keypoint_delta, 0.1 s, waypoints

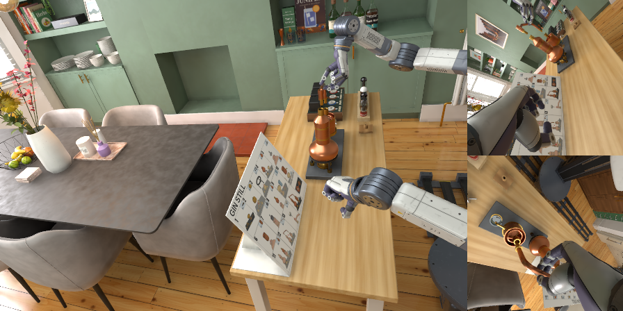R 244 568 1164, -80 60 0, 51 68 -53, 7, tips 15 34 124, 25 55 126, 7 57 125, -10 43 56, -22 41 51. L 153 688 634, -33 94 11, 10 15 -98, 16, tips 17 -25 106, 17 -68 107, 6 -43 74, -10 -40 66, -21 -39 60. Base. Camera 899, -13 58 81, 98 21 0

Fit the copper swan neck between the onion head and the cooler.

R500508499503504497495494505t502520493i496489496m498491496r500500500l500500500 L500499502501501493500500502t500500500i500500500m500500499r500500499l500500500 B500500500
